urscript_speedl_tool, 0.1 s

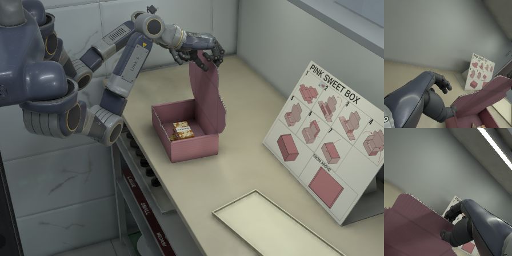R 53 710 1466, 36 93 11, 88 -38 29, 18, tips 15 29 125, 24 62 125, 6 62 125, -10 40 66, -22 39 59. L -18 803 1692, 29 42 -86, -95 0 -32, 36, tips 15 -21 124, 23 -72 125, 6 -72 125, -10 -40 67, -22 -39 59. Base. Camera 984, 0 54 84, 100 0 0

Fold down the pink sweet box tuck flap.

speedl(in_tool([0.001, 0.001, 0.007, 0.00, 0.00, 0.00]), a=5) # right
rq_move(230) # right
set_thumb([0.000, 0.015, 0.000]) # right
set_index([0.000, -0.016, 0.000]) # right
set_middle([0.000, -0.016, 0.000]) # right
set_ring([0.000, 0.000, 0.000]) # right
set_little([0.000, 0.000, 0.000]) # right
speedl(in_tool([0.000, 0.000, 0.000, 0.00, 0.00, 0.00]), a=5) # left
rq_move(160) # left
set_thumb([0.000, 0.000, 0.000]) # left
set_index([0.000, 0.000, 0.000]) # left
set_middle([0.000, 0.000, 0.000]) # left
set_ring([0.000, 0.000, 0.000]) # left
set_little([0.000, 0.000, 0.000]) # left
set_base([0.000, 0.000, 0.00])
